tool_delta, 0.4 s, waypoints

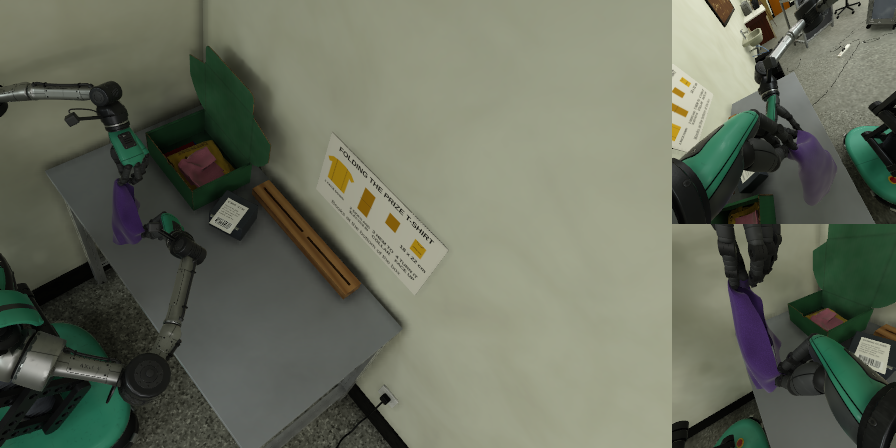R -270 1327 784, -71 70 6, 9 0 100, 0, tips 13 40 126, 21 50 126, 5 49 125, -13 47 122, -28 49 109. L -326 1196 861, -13 98 -13, -73 -1 68, 0, tips 14 -53 120, 27 -51 125, 3 -56 125, -12 -49 122, -27 -50 109. Base. Camera 1534, 16 82 54, 98 -19 0

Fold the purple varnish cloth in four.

R495491484489495512501t506538481i497479490m500491495r500500500 L492509513506497470500t505482489i493514493m502510496r500500500l500500500
